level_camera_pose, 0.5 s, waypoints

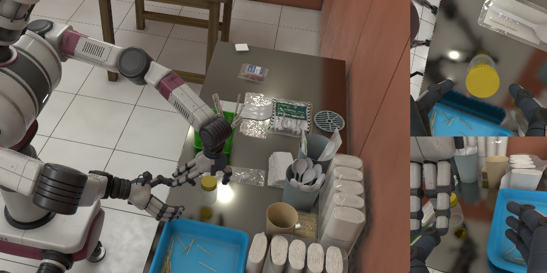R -32 1155 860, 93 35 8, 9 -1 -100, 93, tips 0 -62 143, 23 49 147, 0 49 146, -23 48 146. L 67 1173 946, -4 100 4, 99 3 12, 83, tips 0 55 145, 23 -103 129, 0 -45 147, -23 -113 117. Camera 1272, 4 72 70, 100 -5 0
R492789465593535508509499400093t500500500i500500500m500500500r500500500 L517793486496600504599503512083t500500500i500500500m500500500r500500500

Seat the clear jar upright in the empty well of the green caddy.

R488782449587547513515500401077t500513501 L518794488495600508590501543059t500484500i500501500m500510500r500510512
